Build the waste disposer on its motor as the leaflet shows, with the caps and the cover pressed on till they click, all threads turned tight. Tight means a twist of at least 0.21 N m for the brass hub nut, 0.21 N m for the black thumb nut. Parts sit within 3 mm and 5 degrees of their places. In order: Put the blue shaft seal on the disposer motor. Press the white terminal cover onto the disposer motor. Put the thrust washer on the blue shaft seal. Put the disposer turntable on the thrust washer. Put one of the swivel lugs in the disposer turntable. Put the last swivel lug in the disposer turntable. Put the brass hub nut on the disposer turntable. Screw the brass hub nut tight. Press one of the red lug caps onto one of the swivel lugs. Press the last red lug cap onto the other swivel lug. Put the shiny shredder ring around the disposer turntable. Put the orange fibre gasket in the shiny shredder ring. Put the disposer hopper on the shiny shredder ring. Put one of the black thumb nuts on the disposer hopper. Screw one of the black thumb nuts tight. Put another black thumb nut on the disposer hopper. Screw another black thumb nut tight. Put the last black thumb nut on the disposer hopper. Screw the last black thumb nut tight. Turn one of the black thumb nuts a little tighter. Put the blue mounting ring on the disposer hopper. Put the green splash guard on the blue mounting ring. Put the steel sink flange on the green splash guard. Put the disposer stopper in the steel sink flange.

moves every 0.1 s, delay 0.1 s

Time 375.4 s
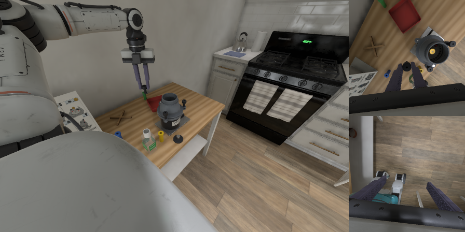C542 R582552237500600500571500429128e606497165 L466570384499600500600501500027e415503325 E545542

B543500499
B535500500
B525500500
B515500500
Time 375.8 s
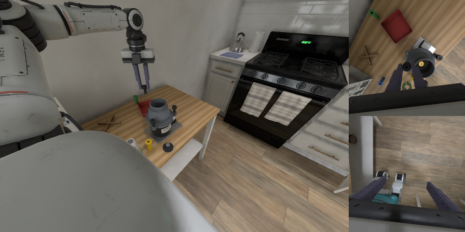C542 R582552237500600500571500429128e607496166 L466570384499600500600501500027e417503326 E545542

hold
hold
hold
hold
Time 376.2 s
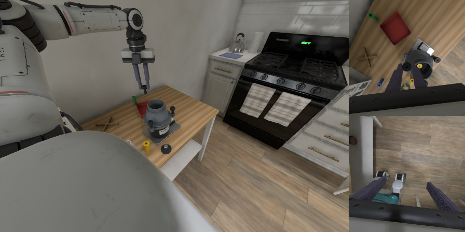C542 R582552237500600500571500429128e609497167 L466570384499600500600501500027e418503328 E545542

hold
hold
hold
L498508501
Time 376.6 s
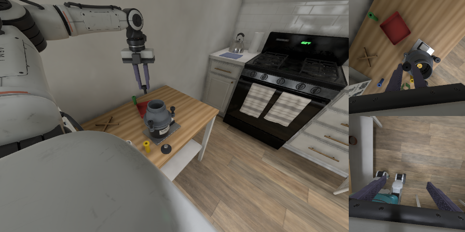C542 R582552237500600500571500429128e609497167 L466570384499600500600501500027e418503327 E545542

L497518502500499500500
L497531502
L497539502
L498539501501500499500
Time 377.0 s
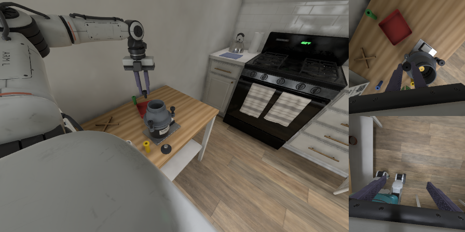C542 R582552237500600500571500429128e609497167 L465580385499600500600501501027e417506328 E545542

L500531501
L500520500
L500511500
hold
